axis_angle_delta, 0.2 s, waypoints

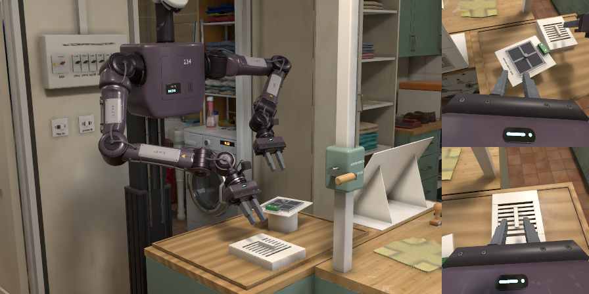R 621 -90 113, 70 -1 -71, -1 -100 1, 31. L 446 195 195, 67 -24 -71, -33 -94 0, 29. Base. Camera 1708 -1192 648, -74 65 -20, 66 75 -2

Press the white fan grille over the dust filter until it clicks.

right position: 2.4 -0.1 -3.6
left position: -0.1 0.1 0.0; rotation: 0.18 -0.10 -0.98 0.3
base: 0.0 0.0 0.0
